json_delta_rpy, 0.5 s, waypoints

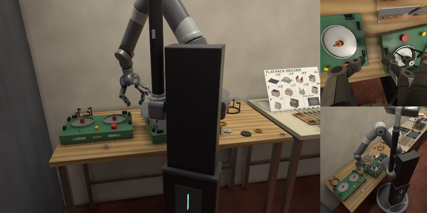R 229 425 191, 10 -8 -99, 35 -93 11, 45, tips 0 -35 176, 30 124 157, 0 33 178, -30 125 157. Base. Camera -921 -193 656, 87 35 -36, 36 -93 -3

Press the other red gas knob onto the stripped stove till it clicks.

{"arm": {"position": {"x": 157.8, "y": -106.6, "z": 2.2}, "rotation": {"roll": -3.8, "pitch": -6.7, "yaw": 7.8}, "thumb": {"thumb_x": 0.0, "thumb_y": -0.2, "thumb_z": -0.1}, "index": {"index_x": 0.0, "index_y": 0.3, "index_z": -0.3}, "middle": {"middle_x": 0.0, "middle_y": 0.1, "middle_z": -0.1}, "ring": {"ring_x": 0.0, "ring_y": 0.3, "ring_z": -0.3}}}
